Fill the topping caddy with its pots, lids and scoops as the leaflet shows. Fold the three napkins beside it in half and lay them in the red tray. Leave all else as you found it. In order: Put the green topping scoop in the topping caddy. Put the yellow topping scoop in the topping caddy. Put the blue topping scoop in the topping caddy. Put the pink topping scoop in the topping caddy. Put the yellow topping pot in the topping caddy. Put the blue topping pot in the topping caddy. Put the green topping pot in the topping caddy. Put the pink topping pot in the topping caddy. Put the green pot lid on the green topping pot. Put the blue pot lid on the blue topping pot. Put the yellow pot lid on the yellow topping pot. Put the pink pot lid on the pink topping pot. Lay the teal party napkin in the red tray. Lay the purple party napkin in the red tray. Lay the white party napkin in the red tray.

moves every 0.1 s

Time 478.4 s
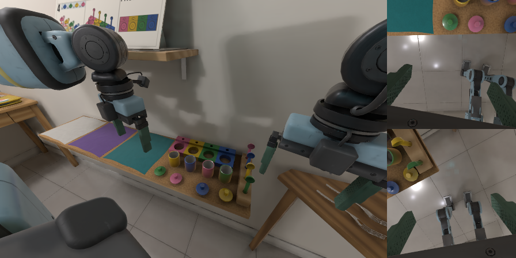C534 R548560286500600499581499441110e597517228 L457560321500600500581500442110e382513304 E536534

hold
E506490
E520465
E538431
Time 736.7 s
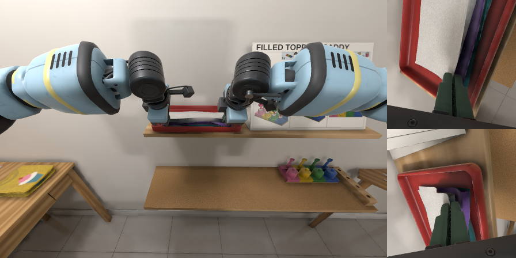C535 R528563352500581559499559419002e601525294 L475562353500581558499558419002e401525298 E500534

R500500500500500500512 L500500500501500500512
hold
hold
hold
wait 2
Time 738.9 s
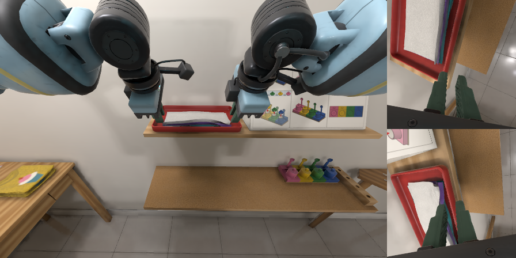C535 R528549332501588547499547412014e602517290 L475549333501588547500547412014e400516294 E500534

hold
L500500500
R500500500500499500538 L500500500500500500540
R498500501499497499500 L499500499500500500540
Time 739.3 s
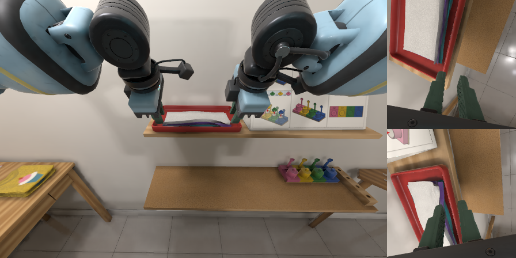C535 R528549332501588547499547412020e602517290 L475549333501589547499547411019e400516294 E500534

R496501503499495498500 L498500498500500500540
R494501505498492497500 L496500497499500500540
R493500507497490495500 L494500496499500500540
R491500508497487494500 L493500495499500500540
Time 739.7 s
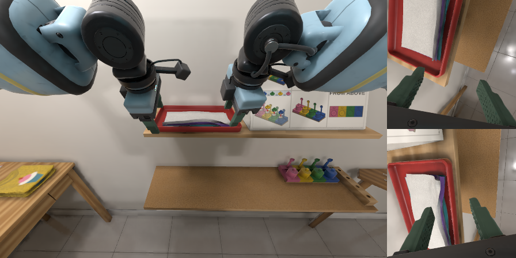C535 R525549334500590544514543411052e599517291 L473549331501589546499546411084e398517293 E500534

R489501509497484493500 L492500495499500500533
R489500509496483493500 L492500494
R489500509496484493500 L492500494499500500500
R489500510497484493500 L492500494
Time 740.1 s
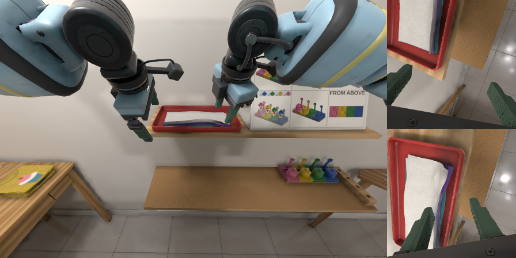C535 R521549338499592539536536414052e594518294 L470549329501589545499545411109e395517291 E500534

R489500510497483493500e486498505 L492501494499500500500
R489500509496483494500 L492500494498500500500
R490501509496483494500 L492500494
R491502510497483494500 L492500494
